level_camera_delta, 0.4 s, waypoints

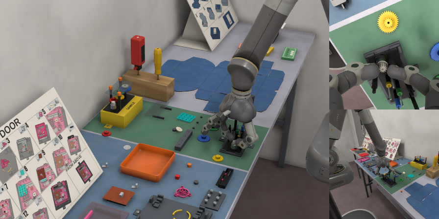R 235 964 1451, -3 100 4, -68 -5 74, 11, tips 0 -20 158, 30 103 172, 0 15 160, -30 103 172. Base. Camera 1002, 1 50 86, 100 -1 0

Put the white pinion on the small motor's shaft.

R500498498498500499501t500501500i500518487m500501500r500519487 B500500500
